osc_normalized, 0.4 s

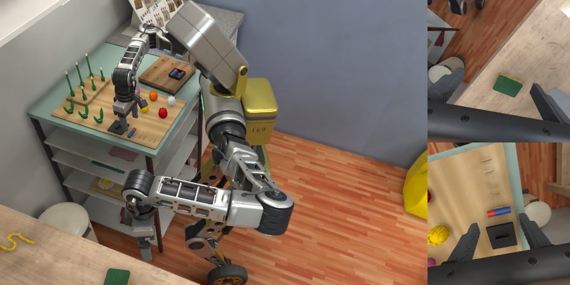R 375 -124 77, 0 0 -100, 46 89 0, 66. L 291 431 209, 0 0 -100, 0 100 0, 110. Base. Camera 211 889 1056, -11 -67 -74, -99 11 5

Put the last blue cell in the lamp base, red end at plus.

[0.001, 0.002, -0.078, 0.000, 0.000, 0.000, -0.20, 0.000, 0.000, 0.000, 0.000, 0.000, 0.000, -1.00, 0.000, 0.000, 0.000]
